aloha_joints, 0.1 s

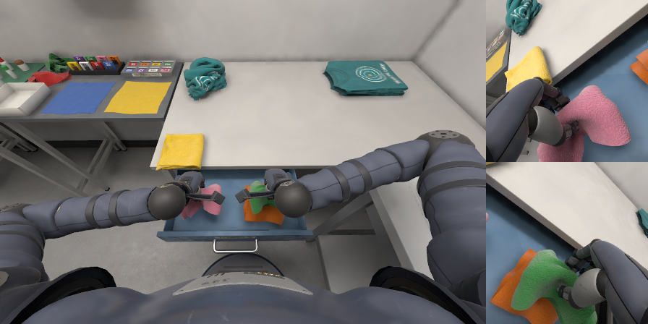R joints 72 35 -108 138 24 -94 108, 365 -85 841, 0 0 -100, 100 0 0, 17, tips 15 33 123, 20 65 125, 4 65 125, -13 62 122, -28 63 109. L joints 38 50 -77 140 12 -92 82, 364 143 826, -1 0 -100, -100 -1 1, 16, tips 17 -32 124, 21 -64 126, 4 -64 125, -13 -59 122, -27 -59 109. Torso joints 676. Base. Head 0 56. Camera 121 0 1376, 56 0 -83, 0 -100 0
[0.666, 0.864, -1.335, 2.450, 0.203, -1.609, 1.429, 0.17, 0.017, -0.032, 0.124, 0.021, -0.064, 0.126, 0.004, -0.064, 0.125, -0.013, -0.059, 0.122, -0.027, -0.059, 0.109, 1.263, 0.607, -1.892, 2.408, 0.415, -1.649, 1.892, 0.17, 0.015, 0.033, 0.123, 0.020, 0.065, 0.125, 0.004, 0.065, 0.125, -0.013, 0.062, 0.122, -0.028, 0.063, 0.109, 0.676, 0.000, 0.000, 0.000, -0.001, 0.976]

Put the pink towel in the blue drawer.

[0.611, 0.863, -1.379, 2.377, 0.114, -1.524, 1.447, 0.02, 0.017, -0.051, 0.118, 0.021, -0.052, 0.122, 0.004, -0.058, 0.123, -0.013, -0.057, 0.121, -0.027, -0.059, 0.109, 1.219, 0.596, -1.959, 2.346, 0.328, -1.598, 1.917, 0.02, 0.017, 0.050, 0.117, 0.021, 0.056, 0.123, 0.005, 0.061, 0.124, -0.012, 0.061, 0.122, -0.028, 0.063, 0.109, 0.676, 0.000, 0.000, 0.000, -0.001, 0.976]
